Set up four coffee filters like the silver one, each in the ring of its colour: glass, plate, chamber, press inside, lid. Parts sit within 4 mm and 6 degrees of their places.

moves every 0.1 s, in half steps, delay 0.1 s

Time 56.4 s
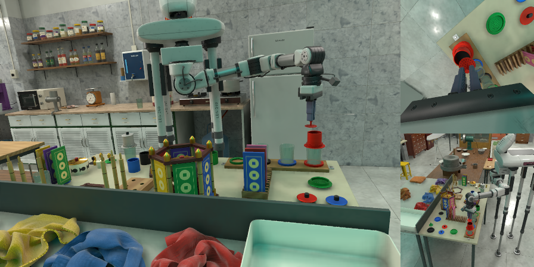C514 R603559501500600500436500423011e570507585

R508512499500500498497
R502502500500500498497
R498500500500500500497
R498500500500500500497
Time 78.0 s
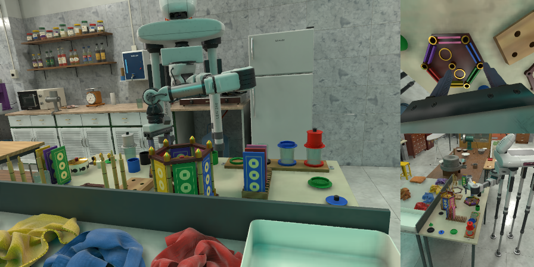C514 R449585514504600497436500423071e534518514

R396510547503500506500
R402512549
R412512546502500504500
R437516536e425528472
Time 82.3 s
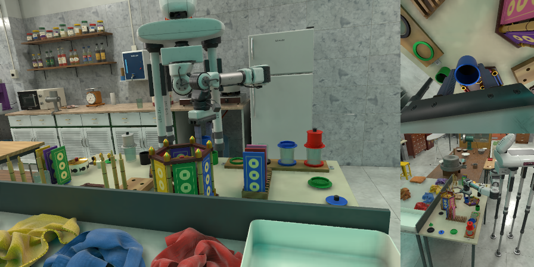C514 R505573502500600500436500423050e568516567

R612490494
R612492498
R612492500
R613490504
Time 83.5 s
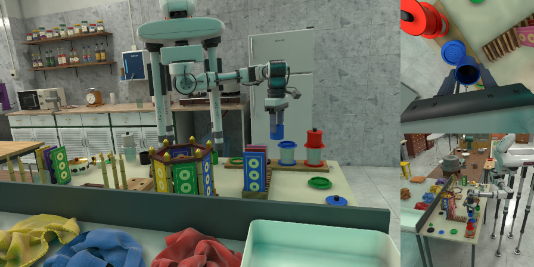C514 R576568507500600500436500423050e570516598

R543510510
R518508504
hold
hold
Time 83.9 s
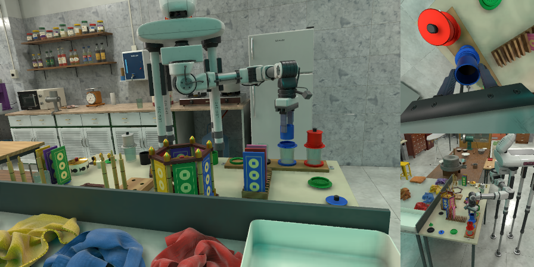C514 R581569509501600500436501423050e570517599

hold
R498514498
R498528498
R498534500
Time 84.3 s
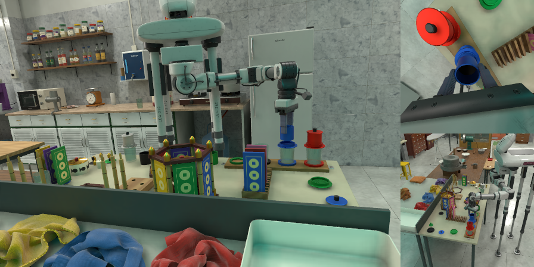C514 R581572509500600500436501423050e570518598

R500528500
R500516500
hold
hold
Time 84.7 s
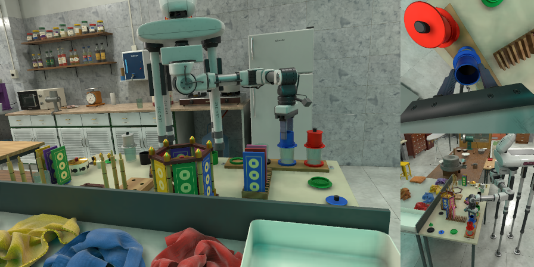C514 R581576509501600500436501423050e570520599

hold
R500500500500500500512
hold
hold
hold
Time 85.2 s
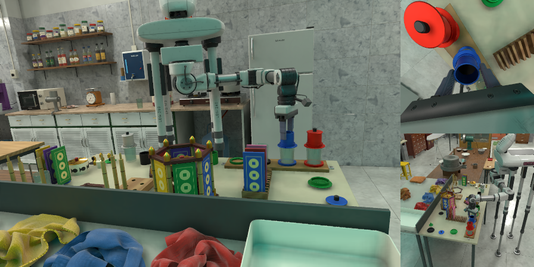C514 R581576509501600500436501423062e570520599

hold
hold
R500480500
R498460500
R490456499
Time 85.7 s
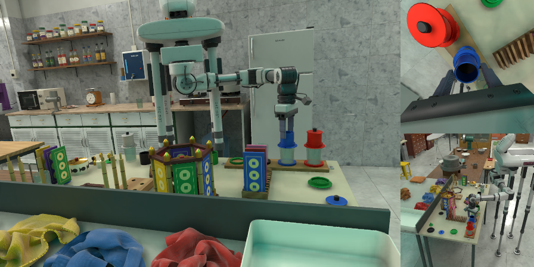C514 R581572509501600500436501423062e570518599

R476464498500504500518
R445476495500508500500
R419484493500510500500
R401488492500512500500
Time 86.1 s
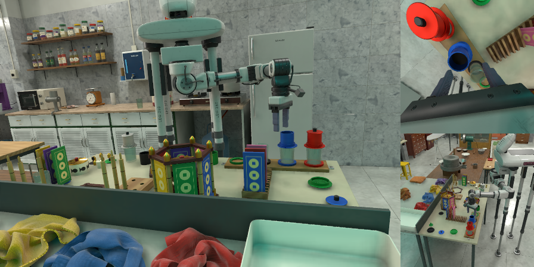C514 R570566508501600500432501426080e570515598

R391488491500514500500e502500482
R387490490500514502500
R387490490500514502500
R387492492502514502500
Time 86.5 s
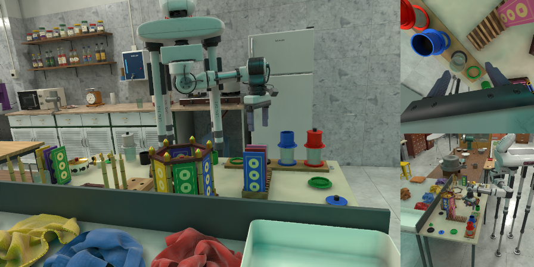C514 R550564506501600500426501433080e570514595

R387490490500514500500
R387490490500514500500
R389490489500514502500
R389492491500514502500
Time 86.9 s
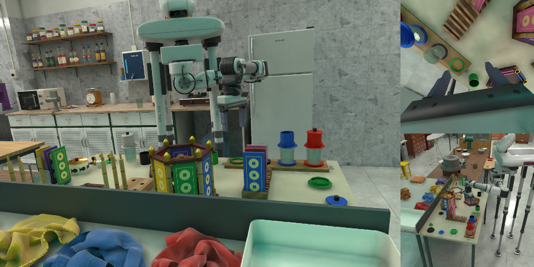C514 R523562504501600500419501442080e570511581

R387492492500514502500
R387490490500516500500
R387490490500516500500
R389490489500514502500
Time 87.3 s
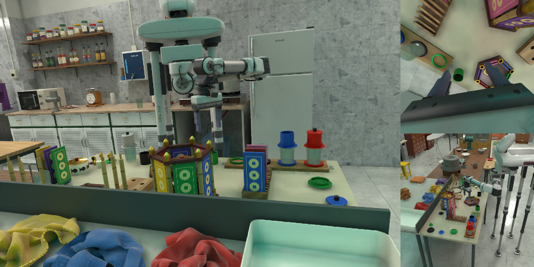C514 R502560502502600500413501450080e568508567

R389492491500514502500
R387492492500514500500
R387490490500514500500
R387490490500514502500
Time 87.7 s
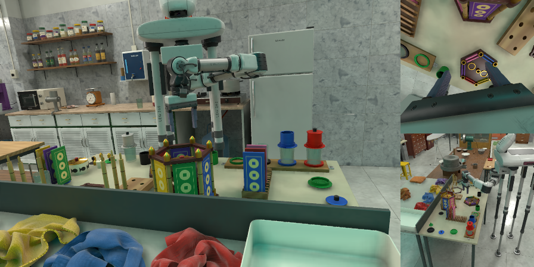C514 R478558501502600500409501459080e559504545

R389492489500514502500
R389492489500514502500
R387490490498514500500
R387490492498514500500
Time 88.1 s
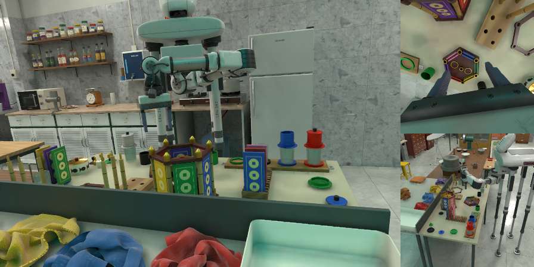C514 R451556498501600500405501470080e538500520

R387490492500514502500
R389490491500514502500
R389492491500514500500
R387490490500514500500
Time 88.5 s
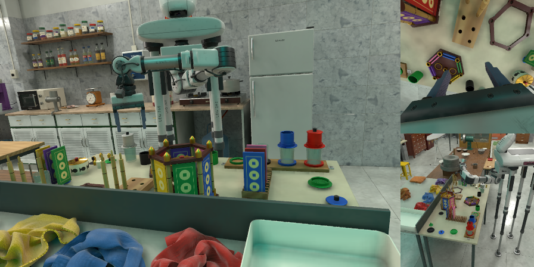C514 R427554497501600500402501480080e516498506

R387490490498514502500
R389490491498514502500
R389492491500514502500
R387494490500516500500
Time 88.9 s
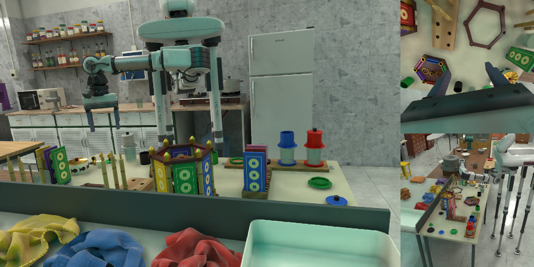C514 R406552495500600500401500489080e499497501

R387496490498514500500
R389500489498514502500
R389504489498514502500
R389514489500514500500
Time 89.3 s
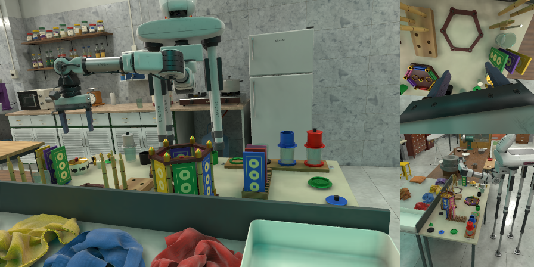C514 R381551494500600500400500500080e475498498

R391522489500514500500
R395534489498514502500
R399546491498514502500
R411564492498512502500
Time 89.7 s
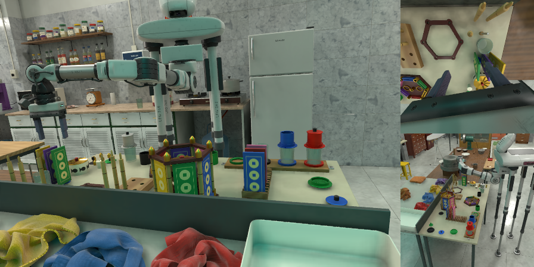C514 R356558492500600500401500511080e445504504

R423580491498510500500
R445594491500506500500
R463596493500504502500
R484582495498502502500
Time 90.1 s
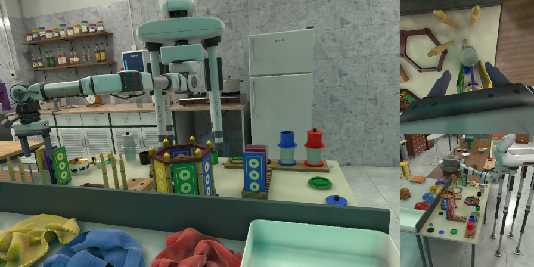C514 R343574491501600500401501516080e433512510

R496560498
R500532498
hold
hold
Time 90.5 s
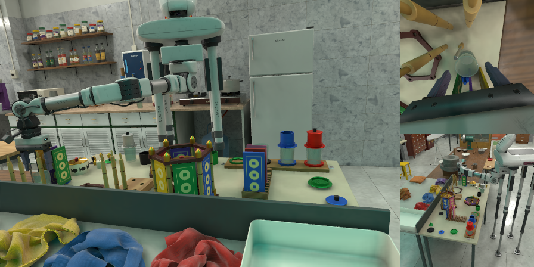C514 R342584491500600499401500517080e430519511

hold
R502512500
R502526500
R502536500
R502536500500500500474
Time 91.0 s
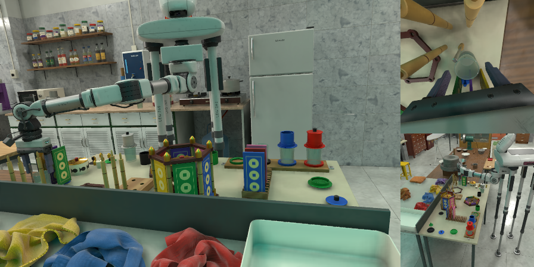C514 R342588491500600499401500517080e430520511

R500532502
R500522500
R500512500
hold
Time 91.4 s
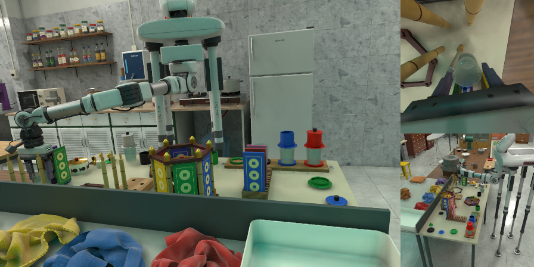C514 R342594490500600499401500517059e430523511

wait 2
R500502502500500500495
hold
R500502500
hold
R500492500
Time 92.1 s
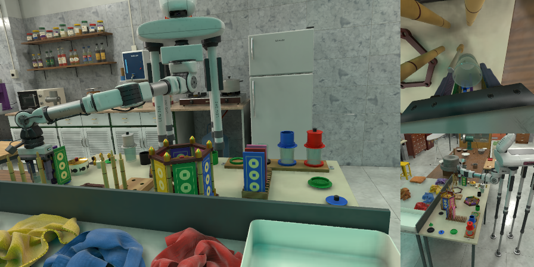C514 R342594491500600499401500517058e430524511

R500472500
R500454500
R500444498
R500442498
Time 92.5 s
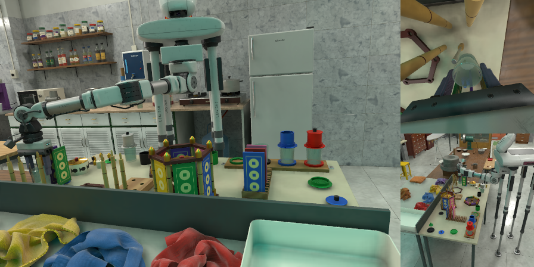C514 R342587491500600499401500517058e431521510

R500442500
R500442500
R500444500
R500444500
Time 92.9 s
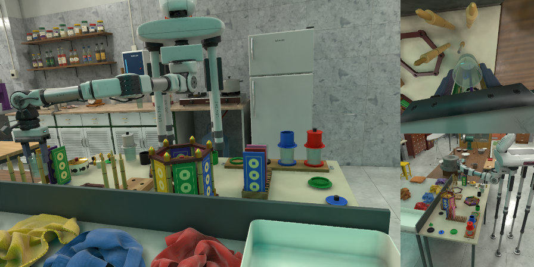C514 R342574491500600499401500517058e431514510

R500444502
R504442500
R508440499
R518432498
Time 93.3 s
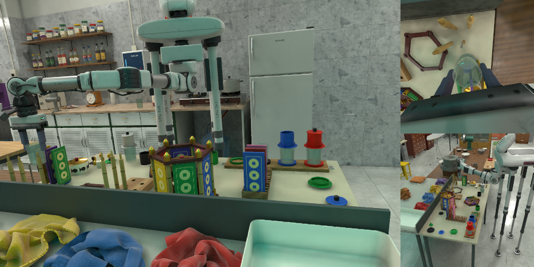C514 R343563491500600499401500517058e431509511

R532418499500498500500
R554416497500496500500
R578428497502496500500
R596452498502496500500
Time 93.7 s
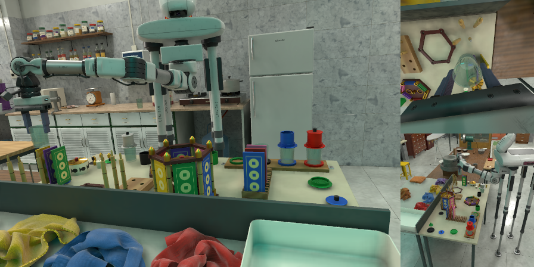C514 R352547490499600499401500515058e438501508

R606476499502494498500
R612498500500494498500
R613514502500494500500
R613522504502494500500
